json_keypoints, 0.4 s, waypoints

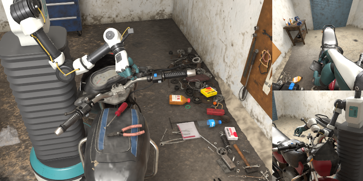R 480 -421 202, 61 -24 -75, -37 -93 0, 20, tips 17 22 107, 17 70 108, 6 44 66, -10 42 59, -21 41 53. Camera 305 -1407 902, 13 78 -62, 98 -18 -1
{"arm": {"points": [407.0, -392.5, 292.8, 487.7, -402.9, 202.4, 473.0, -440.1, 202.3], "thumb": [16.9, 21.8, 107.1], "index": [16.8, 70.1, 108.1], "middle": [6.2, 43.8, 66.2], "ring": [-9.7, 42.1, 59.1], "little": [-21.2, 40.8, 53.4]}}

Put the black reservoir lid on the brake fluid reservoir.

{"arm": {"points": [412.7, -315.7, 313.6, 480.9, -320.3, 214.2, 474.6, -344.6, 214.1], "thumb": [16.8, 24.4, 106.0], "index": [17.0, 66.0, 106.8], "middle": [6.2, 43.8, 66.3], "ring": [-9.8, 42.3, 58.7], "little": [-20.9, 40.8, 53.5]}}
